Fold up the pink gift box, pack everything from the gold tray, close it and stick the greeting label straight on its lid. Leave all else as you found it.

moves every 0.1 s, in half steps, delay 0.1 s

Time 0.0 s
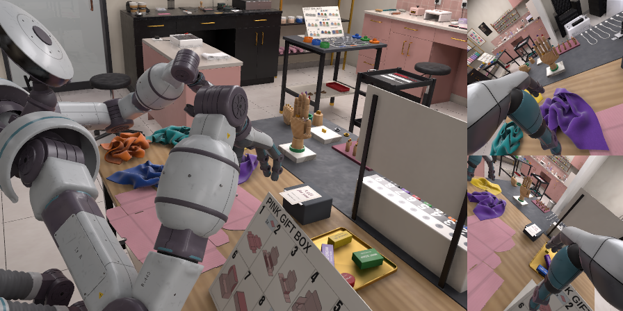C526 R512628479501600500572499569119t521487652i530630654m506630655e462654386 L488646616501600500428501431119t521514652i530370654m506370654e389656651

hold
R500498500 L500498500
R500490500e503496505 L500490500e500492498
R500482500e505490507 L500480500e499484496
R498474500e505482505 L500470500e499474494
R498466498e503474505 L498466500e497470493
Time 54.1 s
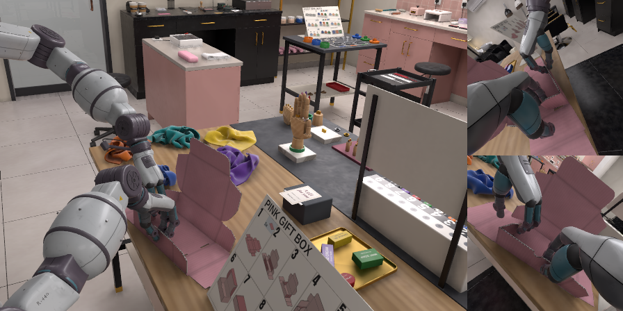C526 R451685502501600501571499571000t522553651i529570653m506569654e409646370 L439687540500600500435500576055t521480653i530404655m506404655e341584621

L484502528
L481504533
L477502533
L474502529
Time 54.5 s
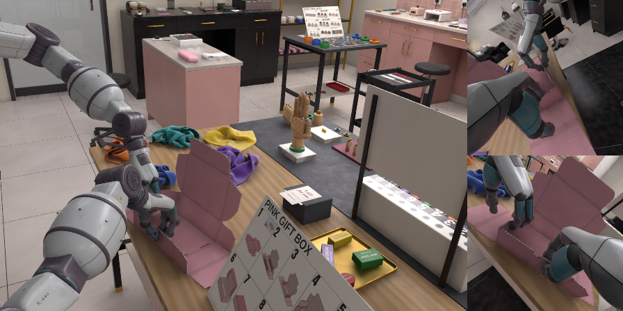C526 R451685502501600501571499571000t522553651i529570653m506569654e409646370 L434687546500600500438500578056t521480653i530404655m506404655e336583623

L485502517
L501502503
L524500483500504500500e531500491
L546500472500508500500e555504485
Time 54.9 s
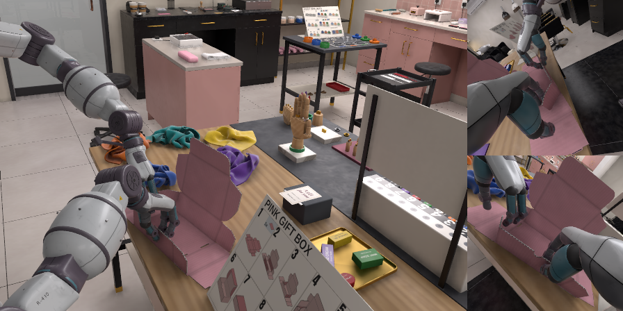C526 R451685502501600501571499571000t522553651i529570653m506569654e409646370 L432687548500600500438500578056t521480653i530404655m506404655e332583624

L562500489499512502500e558508482
L566502511499512502500t500498500i500502500m500502500e550512480
L565500522500508500500t500499500i500501500m500501500e540510482
L553504515t501490499i500507499m500503499e535510484
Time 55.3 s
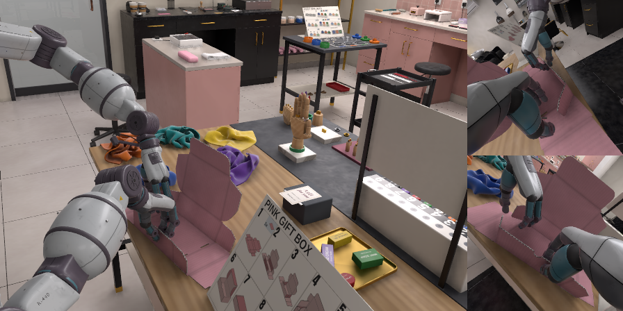C526 R452685502501600501571499571000t522553651i529570653m506569654e409646371 L445687547500600500445500583054t521480653i530405655m506405655e343584621

L530504497t500499500i500502500m500501500e525506490
L513498478t500498500i500502500
L508494471t501487497i500509498m500506499
L509494469t502474494i500517496m500510498
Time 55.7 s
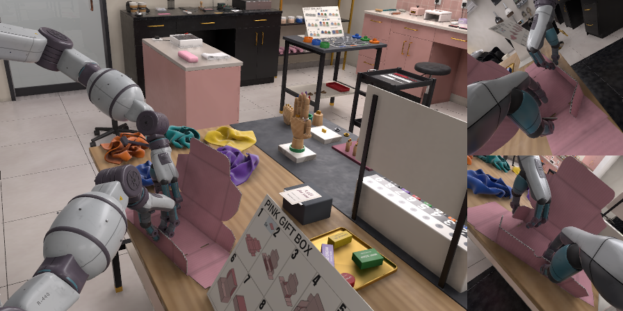C526 R452685502501600501571499571000t522553651i529570653m506569654e409646370 L451687545500600500445500584048t521476653i530408655m506406654e349585618

L514496471
L518500473t499512502i500492502m500498501
L523502476t498524505m500494502
L524502479t498528505
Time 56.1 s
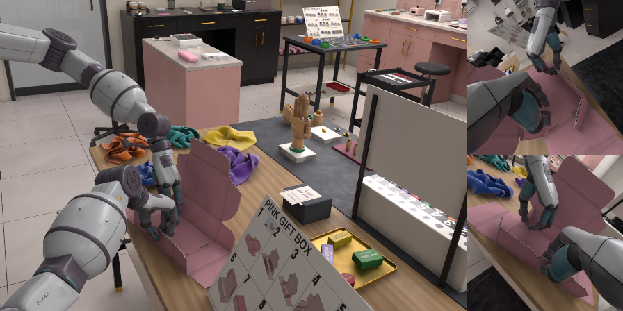C526 R452685502501600501571499571000t522553651i529570653m506569654e409646370 L453686539500600500445500584027t522463651i530417653m506413653e353586616

L515502488t499517502
L504502497m499500500e505494498
L489500512t500506499i500497500m500497500
L478498522t500503499
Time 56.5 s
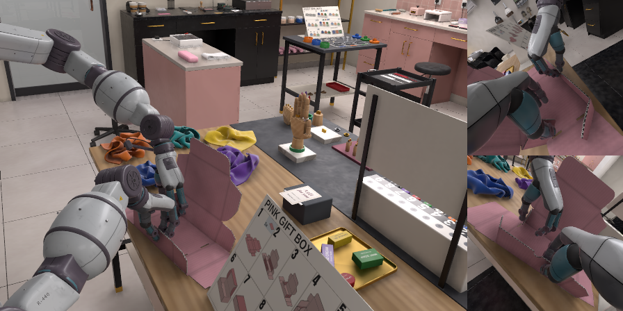C526 R452685502501600501571499571000t522553651i529570653m506569654e409646371 L456686537500600500445500584056t521486654i530409655m506409655e357586614

L473504531t500496499
L479502537t501492500i500499500
L486476524t501492500
L485448508t500494500e479464519
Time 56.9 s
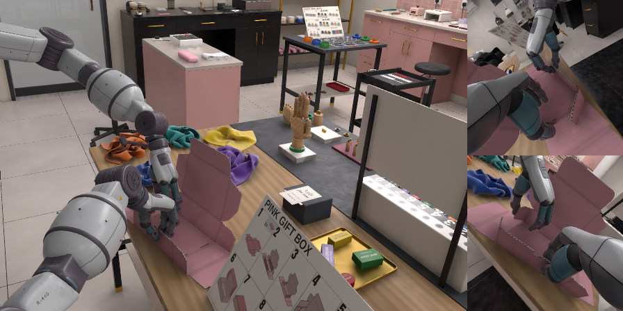C526 R451685502501600501571499571000t522553651i529570653m506569654e409646370 L450685543500600500445500584056t521482653i530406655m506406655e350585618

L476428499e475452523
L467428499e466456523
L475456501
hold
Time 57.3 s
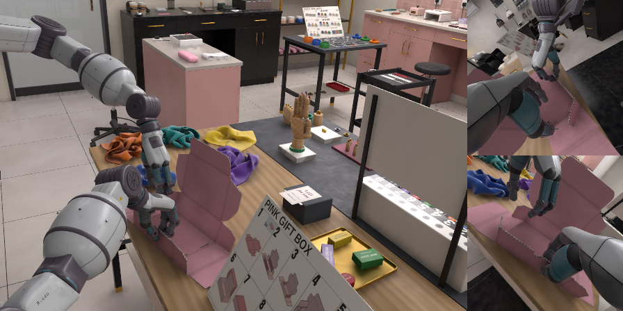C526 R451685502501600501571499571000t522553651i529570653m506569654e409646370 L444670543501600500445500584052t521478653i530406655m506406655e344576622

L502504501
hold
hold
hold
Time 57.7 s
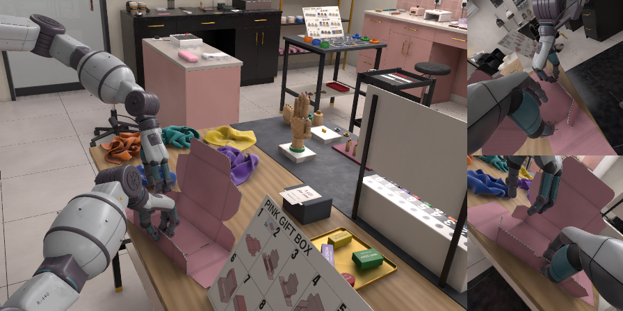C526 R452685502501600501571499571000t522553651i529570653m506569654e409646370 L444670543500600500445500584052t521478653i530406655m506406655e343575623

R496522498 L498532517t500497500i500503500m500503500
R494522495 L497564532t501492499i500505499m500503499
R494522495 L503580530t500499500i500502500m500501500e502536492
R494522495 L516574517t500497500i500503500m500502500e516534486
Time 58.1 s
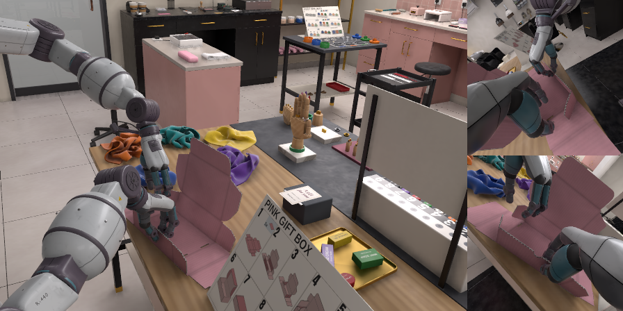C526 R451685502501600501571499571000t522553651i529570653m506569654e408646370 L443678548500600500445500584045t522474653i530410654m506408654e342579622

L532550498t499502500i500499500m500500501
L541518480
L534500468t500501500
L522496462
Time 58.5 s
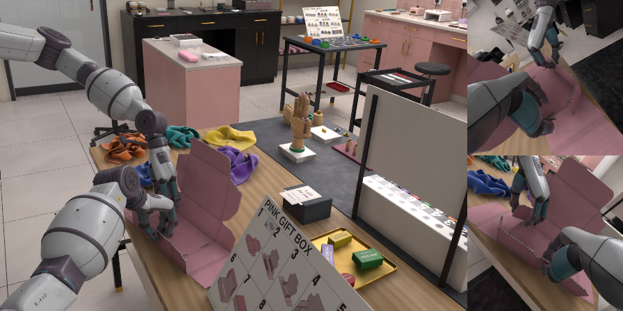C526 R451685501501600501571498571000t522553651i529570653m506569654e408646370 L450687546500600500445500584046t521475653i530409654m506409655e348585619

L519496463
L522498466e533496488
L526502471
L532504476
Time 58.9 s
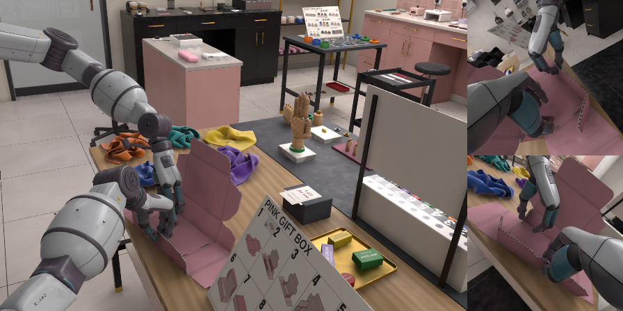C526 R451685501501600501571498571000t522553651i529570653m506569654e408646370 L454686538500600500445500584047t521476653i530409654m506409655e354585616

L529508483
L526508488t500499500
L516504495
L504502500t500501500i500498501m500498500
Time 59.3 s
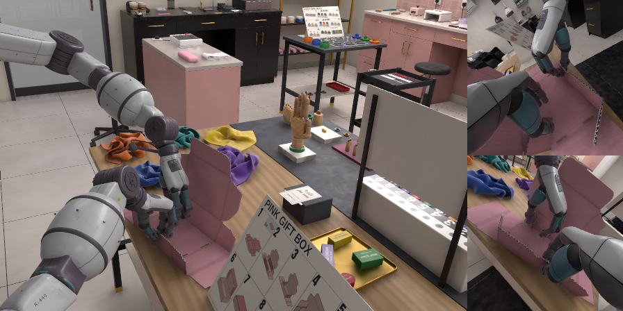C526 R451685501501600501571498571000t522553651i529570653m506569654e408646369 L460687534500600500445500584047t521476653i530409654m506408655e360587612

L485496508t500502500i500497501m500497500
L469492513i500497500
L462494526t500502500
L461502534t500502500e460490522
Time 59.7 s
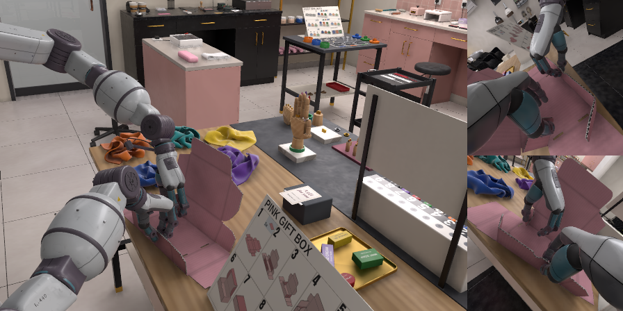C526 R451685501501600501571498571000t522553651i529570653m506569654e408646369 L455685536500600500445500584051t522478653i530406655m506406655e357586614

L445506528t500501500e452488525
L435508519
L453506508
L485502504t500499500
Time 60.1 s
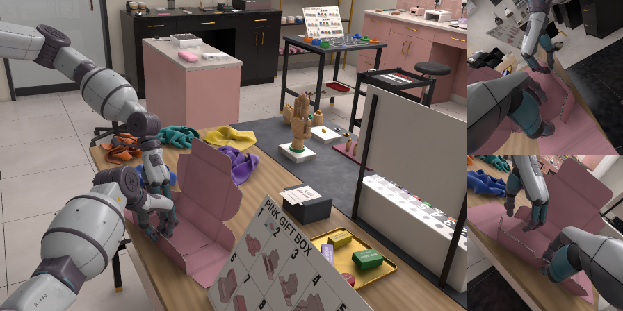C526 R451685501501600501571498571000t522553651i529570653m506569653e408646369 L443687542500600500445500584053t521479653i530406654m506406655e347584619

hold
hold
hold
hold
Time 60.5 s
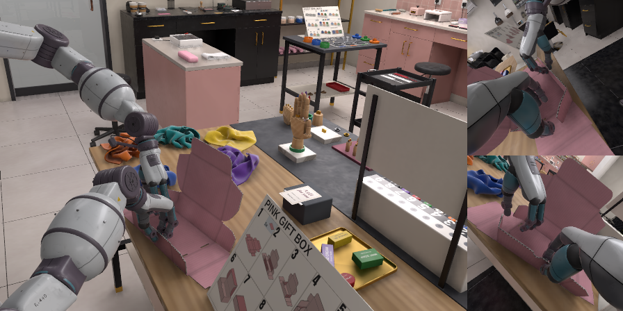C526 R451685501501600501571498571000t522553651i529570653m506569653e408646369 L443686542500600500445500584052t522478653i530406654m506406655e345583620

L500502500e494510499
Le481532497
Le472548493
Le470554489
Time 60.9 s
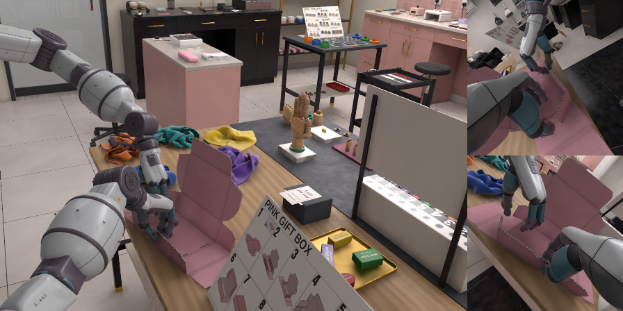C526 R451685501501600501571498571000t522553651i529570653m506569653e408646369 L442686542500600500445500584052t522478653i530406654m506406655e343586620

L504500502e471554487
Le471554486
Le472554484
Le473554482
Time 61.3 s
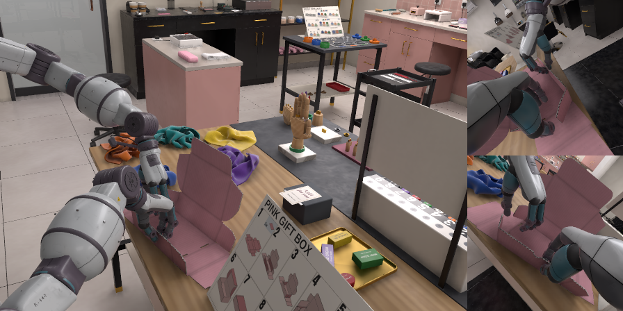C526 R451685501501600501571498571000t522553651i529570653m506569653e408646369 L443686542500600500445500584052t522478653i530406654m506406655e337598617

Le475554478
Le476554477
Le478552473
Le478554469
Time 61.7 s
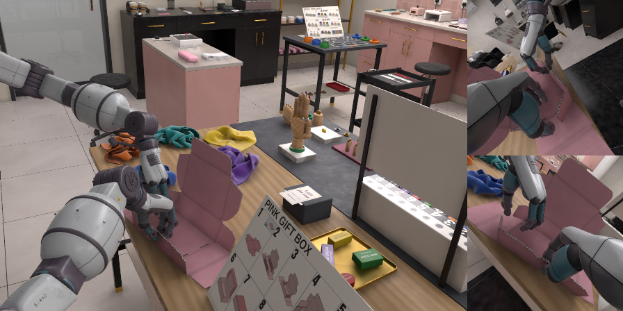C526 R451685501501600501571498571000t522553651i529570653m506569653e408646369 L443686542500600500445500583052t522478653i530406654m506406655e331610613

Le479554467
Le481556466
Le483556462
Le485554459
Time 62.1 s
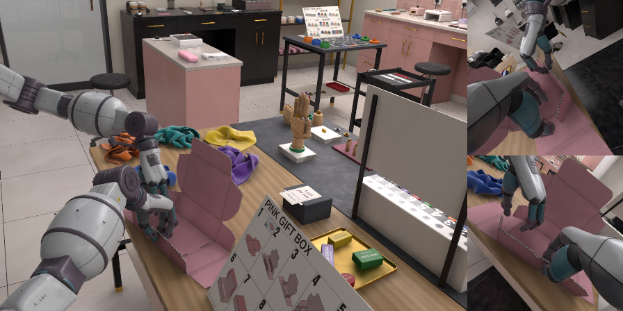C526 R451685501501600501571499571000t522553651i529570653m506569653e408646369 L442686542500600499445500583052t522478653i530406654m506406655e327622606

Le487554455
Le487556451
Le490554448
L503500499e492552445
